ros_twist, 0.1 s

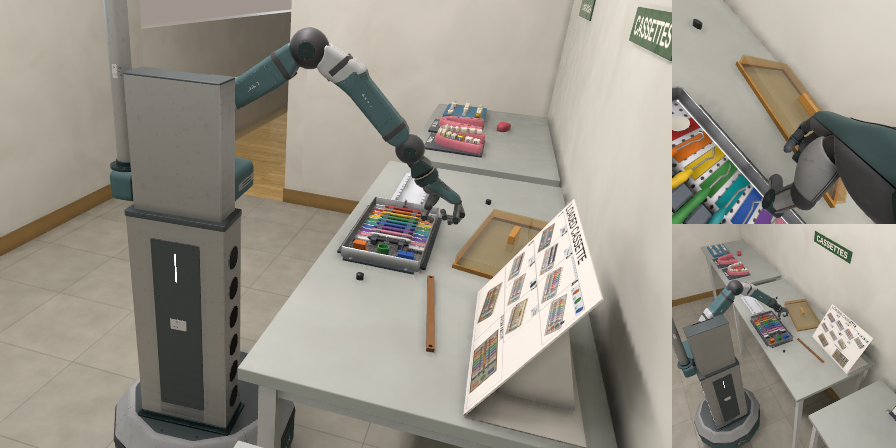R 123 -648 44, 0 0 -100, 7 -100 0, 24, tips 16 17 108, 17 68 108, 6 44 74. Base. Camera -1323 -623 656, 90 17 -41, 21 -97 7

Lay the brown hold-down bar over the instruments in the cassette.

twist: {linear: {x: 0.000, y: 0.000, z: 0.000}, angular: {x: 0.00, y: 0.00, z: 0.00}}
gripper: {position: 0.015}
thumb: {thumb_x: 0.000, thumb_y: 0.016, thumb_z: -0.002}
index: {index_x: 0.000, index_y: 0.000, index_z: 0.000}
middle: {middle_x: 0.000, middle_y: 0.000, middle_z: 0.000}
cmd_vel: {linear: {x: 0.000, y: 0.000}, angular: {z: 0.00}}
